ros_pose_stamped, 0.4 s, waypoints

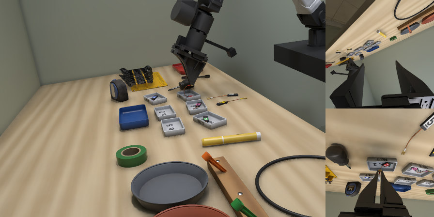R 530 -170 830, 50 7 -87, -15 99 0, 7. L 294 228 938, 85 -28 -44, 42 87 26, 75. Camera 677 810 1089, -4 -95 -32, -99 9 -13
right_pose: {position: {x: 0.5300, y: -0.1702, z: 0.8302}, orientation: {x: -0.075, y: 0.963, z: 0.018, w: 0.259}}
right_gripper: {position: 0.0068}
left_pose: {position: {x: 0.2937, y: 0.2281, z: 0.9380}, orientation: {x: 0.257, y: 0.809, z: -0.007, w: 0.528}}
left_gripper: {position: 0.0750}

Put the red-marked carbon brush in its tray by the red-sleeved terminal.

right_pose: {position: {x: 0.5416, y: -0.1860, z: 0.8087}, orientation: {x: -0.153, y: 0.955, z: 0.037, w: 0.252}}
right_gripper: {position: 0.0047}
left_pose: {position: {x: 0.2939, y: 0.2283, z: 0.9383}, orientation: {x: 0.257, y: 0.809, z: -0.007, w: 0.528}}
